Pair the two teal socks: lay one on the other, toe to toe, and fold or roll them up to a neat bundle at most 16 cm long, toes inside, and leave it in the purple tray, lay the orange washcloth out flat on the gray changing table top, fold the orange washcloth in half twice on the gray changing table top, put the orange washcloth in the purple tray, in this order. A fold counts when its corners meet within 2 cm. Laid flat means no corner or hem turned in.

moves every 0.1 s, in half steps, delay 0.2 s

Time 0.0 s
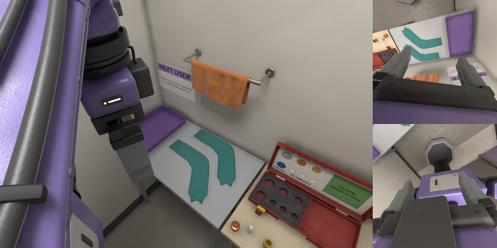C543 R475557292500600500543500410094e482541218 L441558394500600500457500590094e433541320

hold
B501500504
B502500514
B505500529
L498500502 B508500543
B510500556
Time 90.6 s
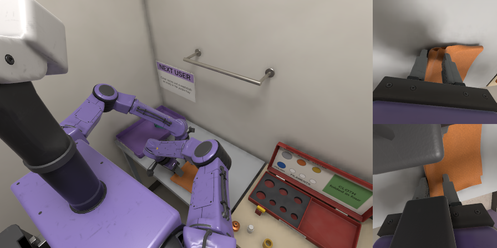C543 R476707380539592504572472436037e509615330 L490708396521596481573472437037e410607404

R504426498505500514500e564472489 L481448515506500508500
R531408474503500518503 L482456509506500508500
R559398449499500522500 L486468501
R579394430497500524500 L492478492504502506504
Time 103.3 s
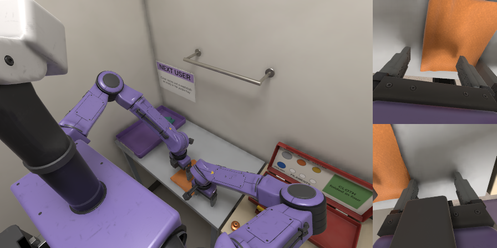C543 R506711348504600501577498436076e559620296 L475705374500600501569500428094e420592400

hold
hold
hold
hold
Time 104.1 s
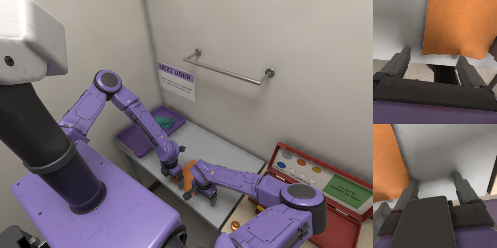C543 R506711348504600501577498436076e559620296 L470708370500600500569501428094e421593400

R498504496
R494504494 L502508500
R492504490
R492504490
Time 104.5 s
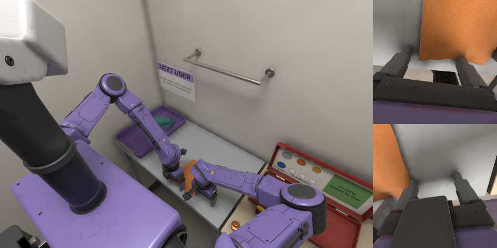C543 R505711348504600502577498436076e559620296 L471711370500600500569500428094e422595400

R492504490
R492502490
hold
hold
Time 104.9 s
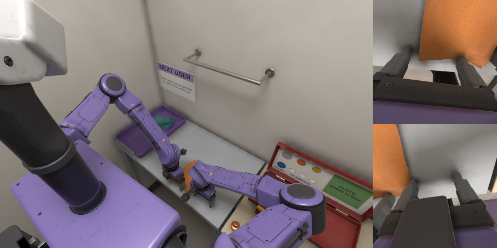C543 R503711346504600502576498436076e559620296 L471711370501600500569499428094e422595400

hold
hold
R500502500508498494500
R500500500515498485500
R500500498523498481500
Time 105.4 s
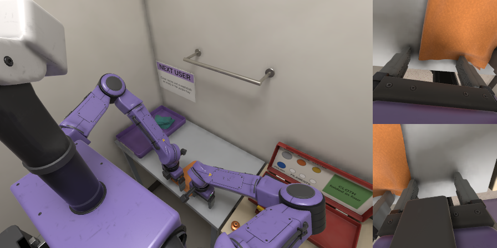C543 R503711346505600502576498436076e559620296 L471711370501600500569499428094e422595400

R500500498523500479500
R502500500517500483500
hold
R502502500
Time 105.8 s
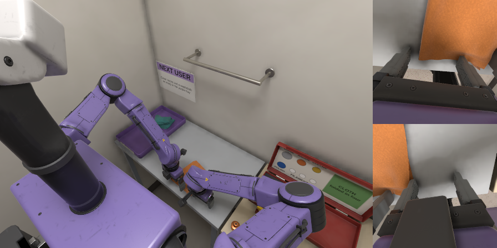C543 R503711346514598514577498436076e558619298 L471711370501600500569499428094e422595400

R502502500502500498500
hold
hold
hold
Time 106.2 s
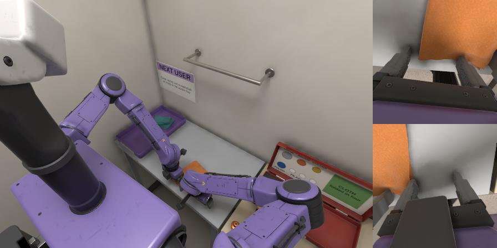C543 R503711346516597516577498436076e558619298 L471711370501600500569499428094e422595400

L498486502
R502500500 L498468504500500502462
R502490500 L495454522500502502500
R502480500498500500500 L490450539500506500460e448472509
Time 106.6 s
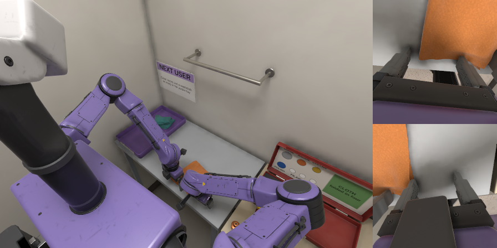C543 R503711346516597516577498436076e558619298 L471709370500600500569500428077e422594400

R506478504490500505500e507492490 L488464543500506500487e450482509
R510482505483500513500 L490480535500504500487
R514490507477502519500 L493492524
R518494507475502521500 L497498518500502500500
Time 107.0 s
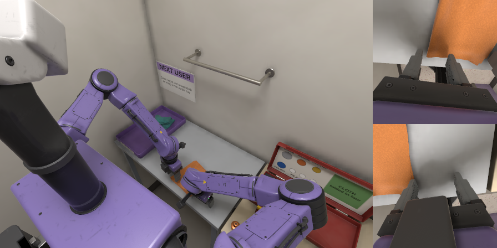C543 R504708346514598512577497436076e559617297 L470704375501600500567500426040e415590401

R514496505
R506496504491500510500 L498500506
R502498502
hold
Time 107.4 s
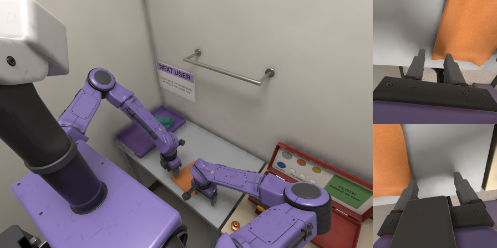C543 R506707347504600502577498436076e560617295 L469703378500600500567500426040e413590401

hold
hold
hold
hold
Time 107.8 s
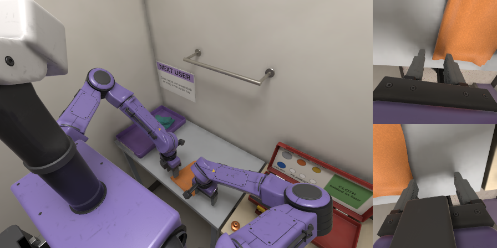C543 R506707347504600502577498436076e560618294 L469703378500600500567500426040e413590401

R475502487496502502507 L500506506500504500500
R451504476492504504514 L501512514500508500500
R430504466488506509500 L501516520500510500500
R426506464488506509500 L499518522500512500500
R445514473490504507500 L499520516
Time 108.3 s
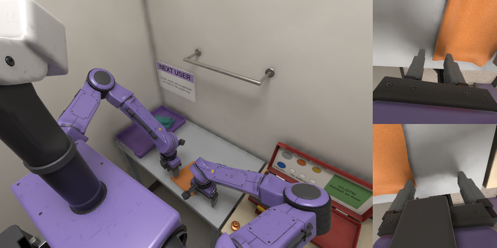C543 R502707345502600499576498435090e559619297 L469704379500600500565500424040e413591401

R467524484494502504500 L500520508
R488524493 L500524502
R496520498 L500524500
R498512498 L498518504
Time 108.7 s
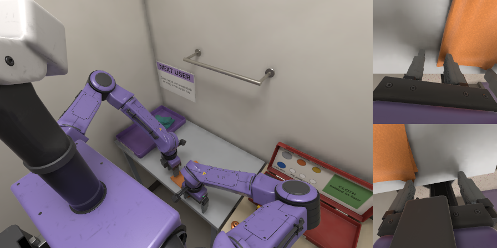C543 R494710341499600494574497433090e557622299 L469708381500600500562500421040e413593402

L494510508
L493506510
L491506512
R502506500 L491504512
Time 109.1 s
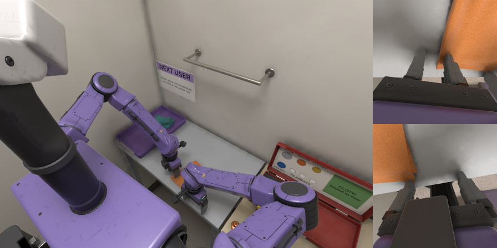C543 R494711341498600495574498433090e557622299 L469710382501600500562499421040e414595402

L493500510
hold
L496500504
hold
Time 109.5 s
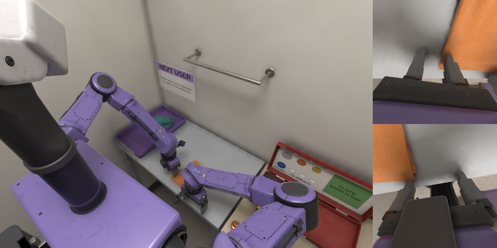C543 R494711341498600495574498433090e557622299 L468710383500600500562500421040e412595402

hold
hold
R502490500 L500480500
R502476500498502498493 L506464502500500500494e486482499
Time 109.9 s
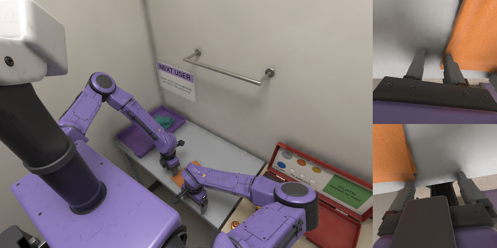C543 R494711341498600495574498433090e557622299 L467710384500600500562500421040e412595402

R506474504502510494500 L539458510500498500500e508484496
R510478505505518490492 L577466518500498500488e538498492
R514488509509526486500 L607478523500496500500e569510486
R519494511511528483494 L623484520500496500495e577520484
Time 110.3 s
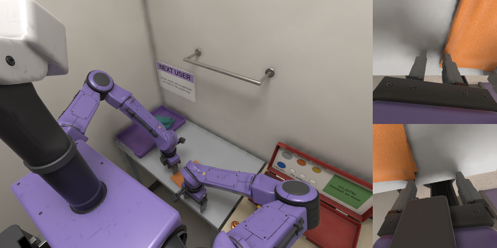C543 R494708342501600496571497429075e557620299 L473705385500600500562500422028e412593402

R519498511511528483500 L625490508500496500500
R516498509509526484495e496500506 L622494488500496500495
R514498509509524486500 L612500466
R512500507507522488495 L607504446500498498495
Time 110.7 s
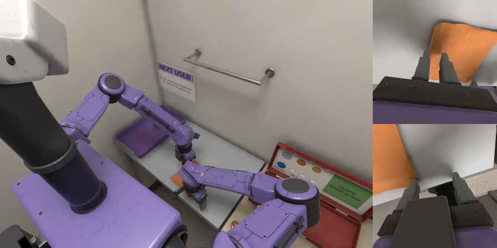C543 R497707343510600501559495419064e556619300 L492703386500600500564500423018e426596399

R512500507507520488500 L601508435500500498500
R512502507507518490500 L593510433
R508500506506514492500 L567508449
hold
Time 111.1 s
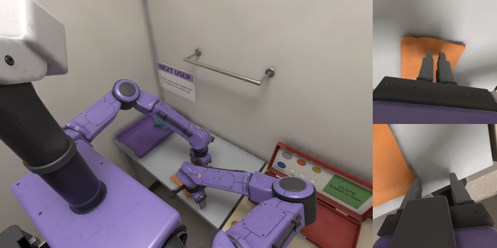C543 R499707344515599504550495414059e555620301 L506704378500600499564500423013e440600392

hold
hold
hold
hold
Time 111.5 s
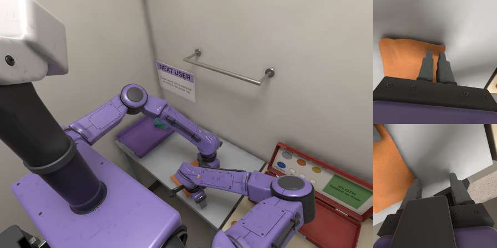C543 R500707345518598504547495412059e555620302 L511705375500600500564499423013e444601389

R500510498 L500516498
R498520498 L500528498
R498522498 L500532498e506526498
R498518500 L500526500e502522500
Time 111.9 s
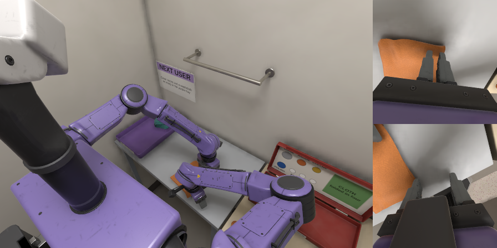C543 R499708345518598504547495412059e555620302 L511706374500600500564499423013e444602389

R500512500 L500518500
R500510500 L500514500
R496508496
R494504494
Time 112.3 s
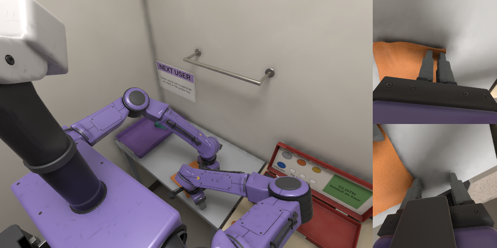C543 R499711345518598504547496412059e554622302 L511710374501600500564499423013e445605389

R492504492
R490504493
R490504491
R490504491
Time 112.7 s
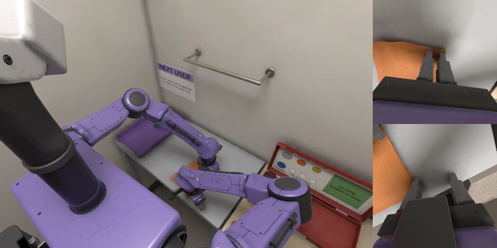C543 R498711344517598505547496412059e554622302 L511710374501600500564499423013e445606389

R492504492
hold
hold
hold
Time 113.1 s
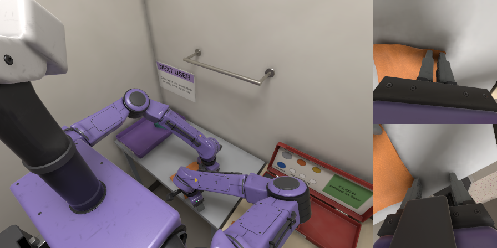C543 R497711343517598505547496412059e554622303 L511710374500600500564499423013e445606389

L504500504
L506500506
L506502506
L504506504
L502508502
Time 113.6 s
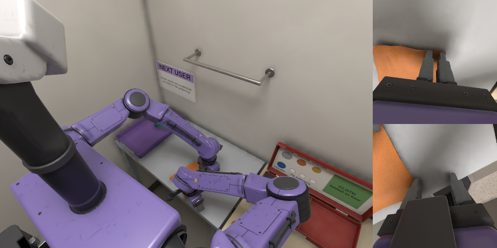C543 R497711343517598505547496412059e554622303 L512710375500600500564499423013e445606388

R500500498 L502504500
R500486498 L500482500
R502468498498498500497 L496460502500500500506
R518450499496488504500e525470477 L471448520500504500500
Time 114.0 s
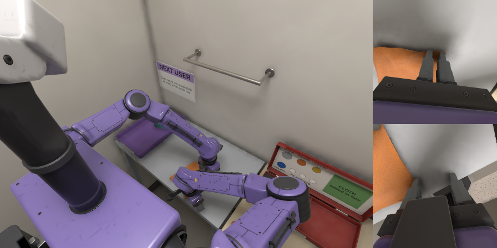C543 R497711343517598505547496412059e554622303 L512711375500600500564499423013e445606388

R534438500495478510493 L442450535500508500512
R550434499493472514500 L416462548500510500500e422456546
R554436499493468516490 L404470549500510500516e412462547
R554440499493468516500 L398480541e408468543
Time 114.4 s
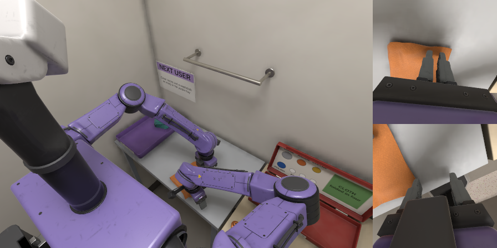C543 R501702343513599504555496416059e558616298 L506703379501600500562499421025e438599393

R552446501495468514488 L395488529500506502503
R550452501495470514500 L393496519
R546458502495472512500 L396500511
R534470500 L424502506
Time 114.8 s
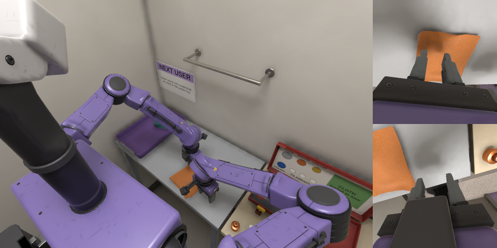C543 R509693343504600502568499427046e564610288 L490701385501600500559500419032e424594399

R520484499496490504500 L456502502
R508494500498496502500
hold
hold
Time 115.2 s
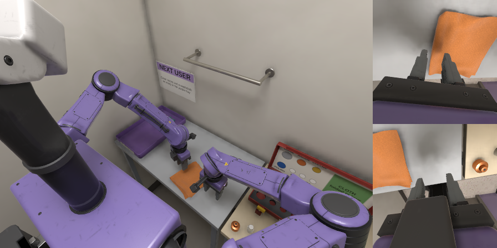C543 R513689343500600500574500433046e566607283 L480701386501600500559500419032e418592401

hold
L496526496494500496500
L496550492490498493500
L494566494488498493500e489556513
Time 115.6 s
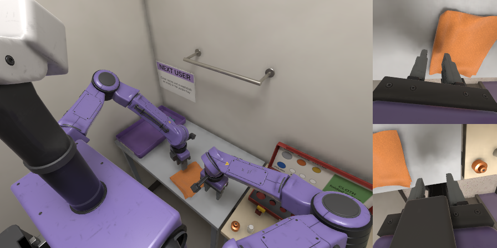C543 R513689343500600500574500433046e566607283 L480701385501600499559499419032e417592401

L496562496492498494497
L498544498
L500526498500500498493
L502512496
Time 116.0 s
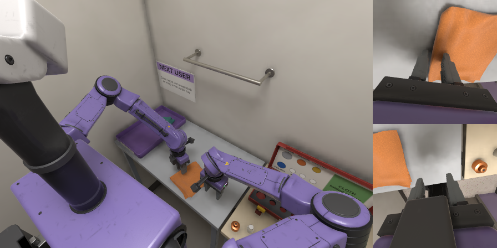C543 R513689343500600500574500433046e566607283 L479711385504600494559493420022e417600402

L504506494500500500493
L504506494
L506506494500500500492
L506508492
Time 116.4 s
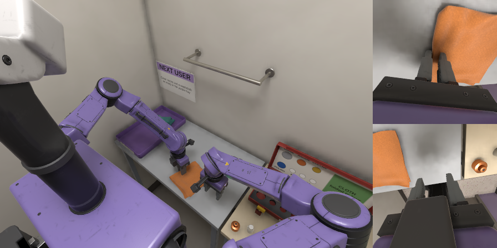C543 R513689343500600500574500433046e566607283 L480711384504600494559493420010e417600402

L506508492500500500495
L505508490500500500495
L506506492
L504490492
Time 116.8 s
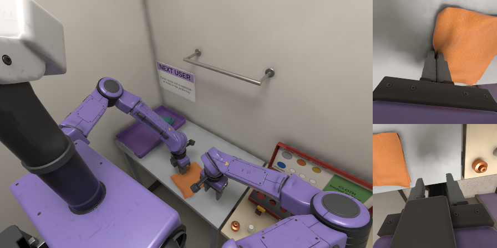C543 R513689343500600500574500433046e566607283 L481711383505600494559493420006e418600402

L502474496
L500472496
hold
L500490500
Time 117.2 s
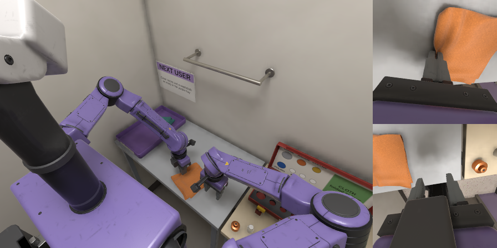C543 R513689343500600500574500433046e566607283 L481708382504600494559493420003e418598402

L500496500
hold
hold
R506502496500514500500 L502510498
R509502490500528500500 L504520496500502502508
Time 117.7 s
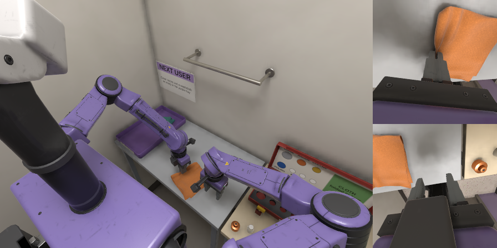C543 R513689343500600500574500433046e566607283 L481708382504600494559493420003e418597401

R511500485498542500500
R513500485498546500500 L502510496502502504512
R513500485500548500500 L502498498504500504500
R513498483500550500500 L500490498506498504509
